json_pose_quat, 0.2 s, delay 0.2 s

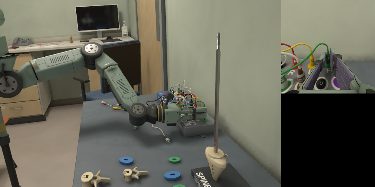R 965 -182 836, 100 -7 -5, -7 -100 1, 11. Base. Camera 608 -1082 1221, 13 94 -30, 99 -16 -6
{"arm": {"position": [0.965, -0.182, 0.836], "rotation": [0.028, 0.724, -0.021, 0.689], "gripper": 0.011}, "base": [0.000, 0.000, 0.000]}

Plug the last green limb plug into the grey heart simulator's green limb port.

{"arm": {"position": [0.965, -0.182, 0.822], "rotation": [0.028, 0.727, -0.021, 0.686], "gripper": 0.000}}
